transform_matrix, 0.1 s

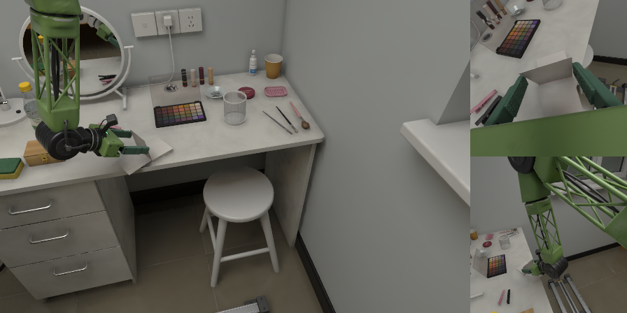R 783 68 68, 83 9 -56, 8 -100 -4, 86. Base. Camera 517 -759 772, 45 57 -68, 78 -62 0
matrix: 0.558 0.083 0.826 0.783 0.014 -0.996 0.091 0.068 0.830 -0.039 -0.557 0.068; gripper: 0.086
base: 0.000 0.000 0.000

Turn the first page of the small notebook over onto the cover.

matrix: 0.437 0.088 0.895 0.776 0.009 -0.996 0.093 0.068 0.900 -0.033 -0.436 0.065; gripper: 0.084
